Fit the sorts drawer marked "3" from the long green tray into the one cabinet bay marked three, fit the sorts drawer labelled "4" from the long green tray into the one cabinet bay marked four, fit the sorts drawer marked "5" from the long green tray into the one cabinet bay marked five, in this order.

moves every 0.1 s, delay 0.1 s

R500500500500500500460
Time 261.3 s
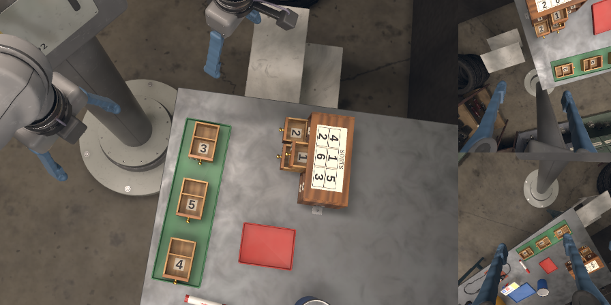C577 R441665298500600500558500582124e386624241 L503683350500600500442500418124e543647417

R504506501501504501460 L503498503
R511514502502510504460 L508496508
R519526504504516506500 L515493515
R524535505506519506460 L522490521
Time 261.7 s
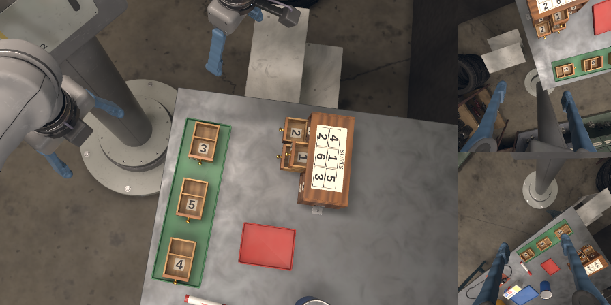C577 R444667298497600502563500577103e387625241 L505682351500600500442500418124e543646419

R526543505507521506500 L523488522
R527548505507521506500 L520489520
R529552505507521505500 L514493514
R529555506508521504500e518552499
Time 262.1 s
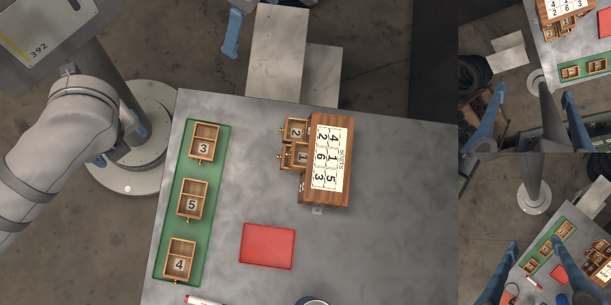C577 R453682300491599511580501560075e396636240 L512679359500600500442500418124e541645430

R529557506508522504500e515556500
R530558506508522503500e512557502
R530557506508522503500e508555503
R530556505509521502500e504554505
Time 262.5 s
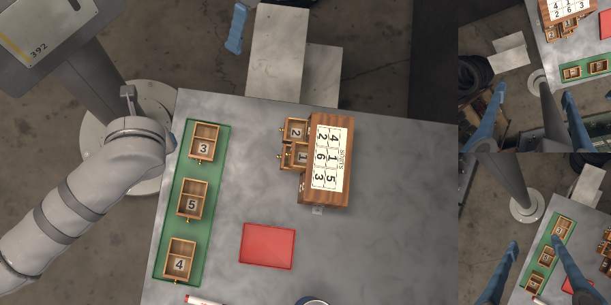C577 R463702302490597523593501537075e402654240 L513678360500600500442500418124e540644432

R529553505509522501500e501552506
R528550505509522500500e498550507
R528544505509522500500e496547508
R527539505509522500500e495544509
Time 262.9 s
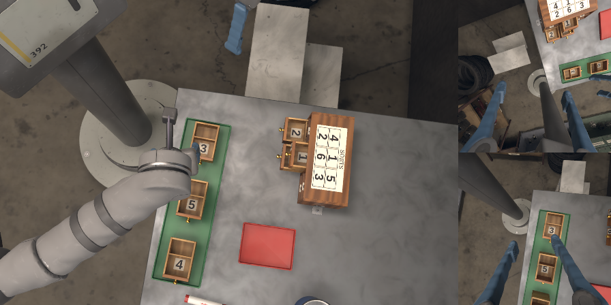C577 R473720304495593536599501511075e403672242 L513678360500600500442500418124e540644432

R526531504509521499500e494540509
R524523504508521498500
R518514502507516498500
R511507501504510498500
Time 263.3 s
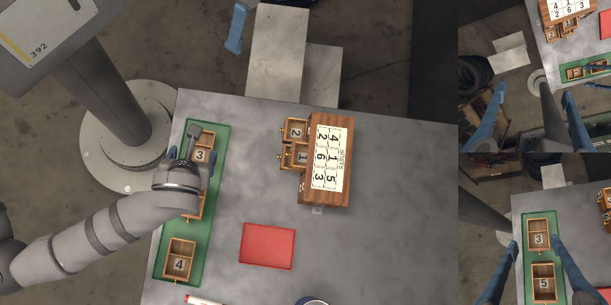C577 R482731306505589545599501486075e402686246 L513678360500600500442500418124e540644432

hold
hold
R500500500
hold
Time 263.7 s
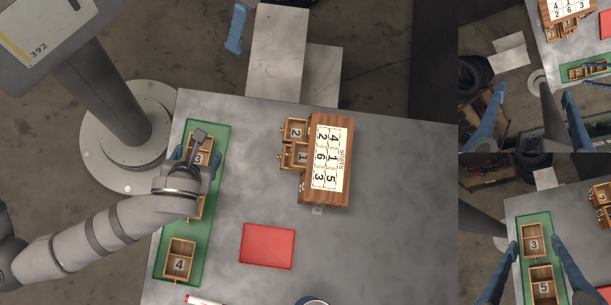C577 R484732306509588547598500481075e401690246 L513678360500600500442500418124e540644432

R498503496
R495509488
R493516483
R492522482500501500500
R494523487
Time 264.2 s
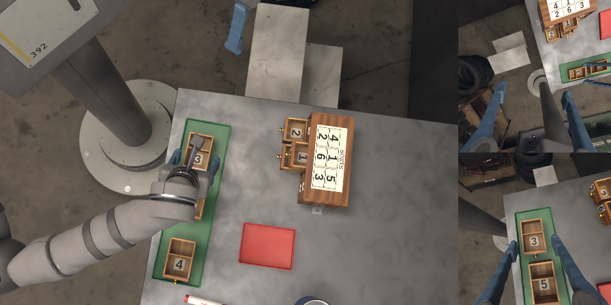C577 R482734303509588547598500481075e398690246 L513678360500600500442500418124e540644432

R496520492
R498514496
hold
hold
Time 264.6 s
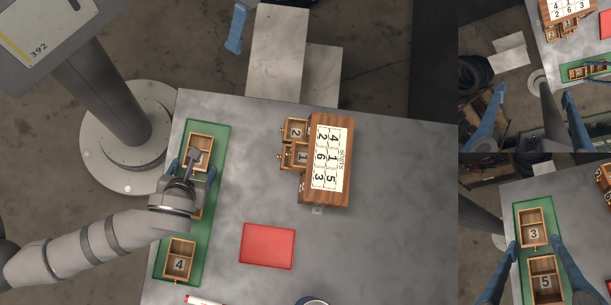C577 R481742299510588547598500480075e395693245 L513678360500600500442500418124e540644432

hold
R500500500500500500460
R500500500500500500460
R500500500500500500460
R500500500500500500460
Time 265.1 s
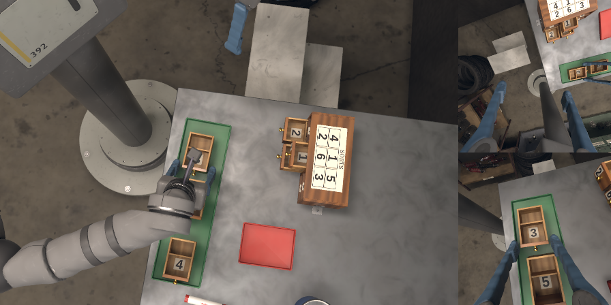C577 R481742299510588547598500480062e394693245 L513678360500600500442500418124e540644432

R500500500500500500490
R500500500500500500490
R501499500500501500490
R503492500499503500500
R505485499499506500500
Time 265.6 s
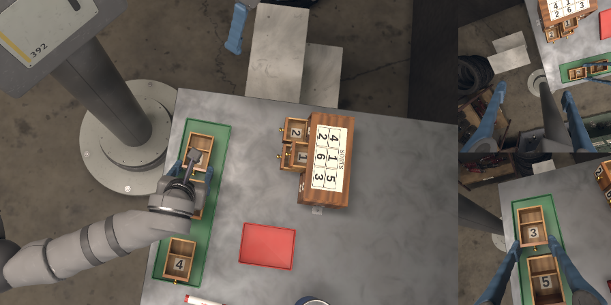C577 R481742299510588547598500479059e394693245 L513678360500600500442500418124e540644432

R508482499499511500500
R509485498499516500500
R510489498499519501500e497506502
R511492498499520501500
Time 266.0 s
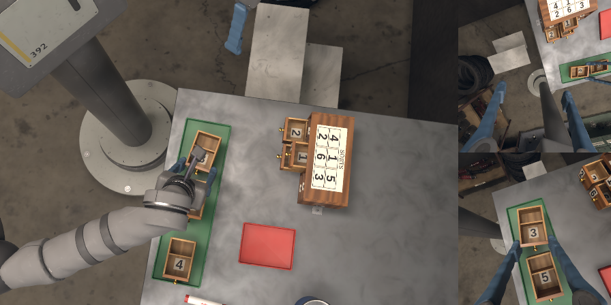C577 R483737298516589544594500466059e394692245 L513678360500600500442500418124e540644432

R512493498499520501500
R513494498499520500500
R513495497499520500500
R512497498499519500500
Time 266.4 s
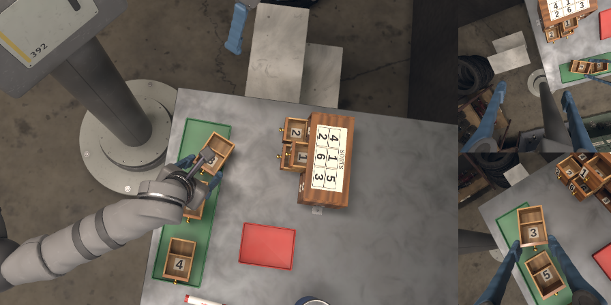C577 R488734297526589537581500441059e394695246 L513678360500600500442500418124e540644432

R508498498499513500500
hold
hold
hold
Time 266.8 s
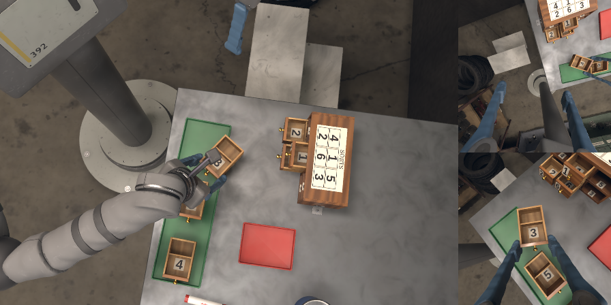C577 R490734297530590533574500432059e395695247 L513678360500600500442500418124e540644432

R501499500500501500500
R504499499499508501500
R507498499499515501500
R508498498499521502500
R507499498499523501500
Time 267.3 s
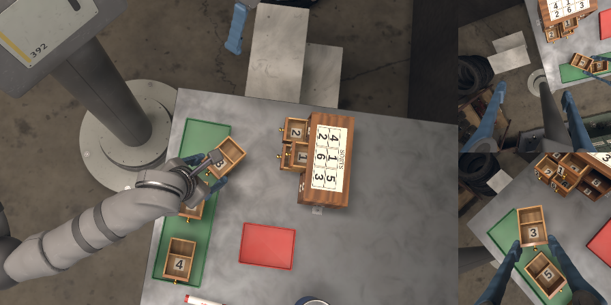C577 R491733297532590530568500427059e396695247 L513678360500600500442500418124e540644432

R507500497499523501500
R507501498499523501500
R508502498499523502500e511492500
R510503498499523502500e514483497
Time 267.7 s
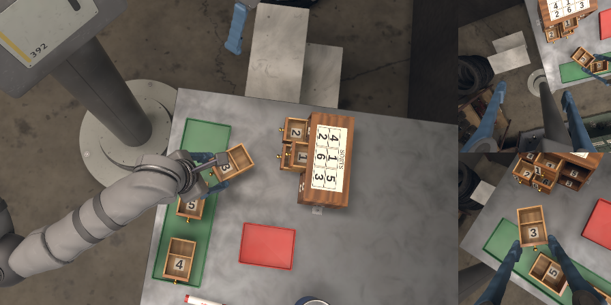C577 R494733296537591519546500411059e397697248 L513678360500600500442500418124e540644432

R513503497499523502500e517476496
R517504496499523502500e520476499
R521505495499523502500e524475502
R524506495500523502500e528475505
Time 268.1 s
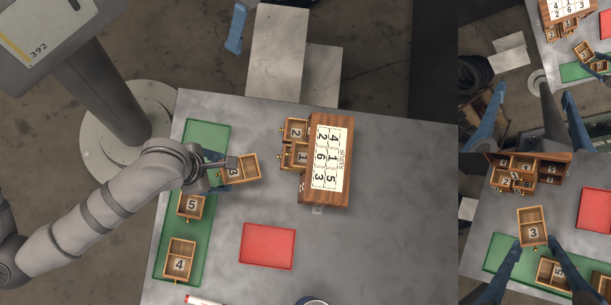C577 R498734295538592507519500402059e403690248 L513678360500600500442500418124e540644432

R530507494500522501500e531474508
R535507494500520501500e534474512
R538507494500513501500e533478515
R538506494500507500500e528487516
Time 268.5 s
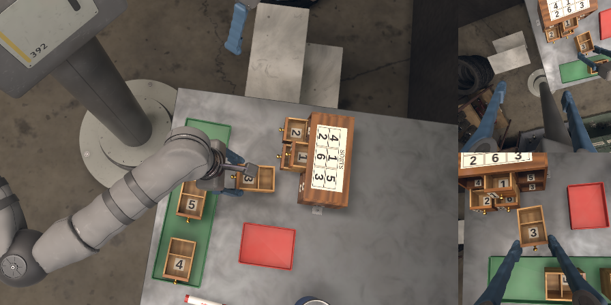C577 R510737293536593496490500400059e417679252 L513678360500600500442500418124e540644432

R531505495
R523504497
R513502498
hold
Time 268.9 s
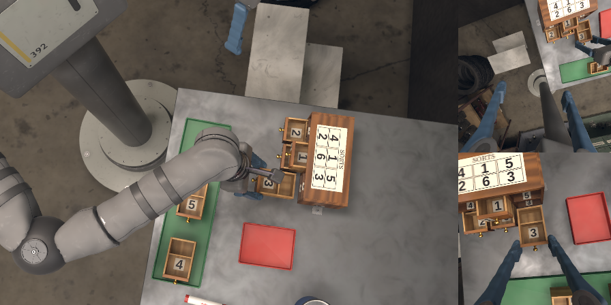C577 R519739291536593495486500401059e422678255 L513678360500600500442500418124e540644432

R501500500
hold
hold
R501500500
R502500500
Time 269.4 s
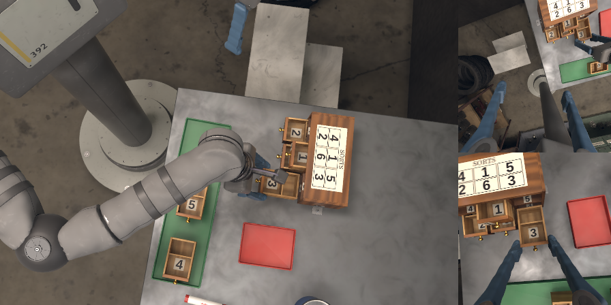C577 R521739291536593495486500401059e423678256 L513678360500600500442500418124e540644432

R504500500
R505500500
R505499499
R504497500
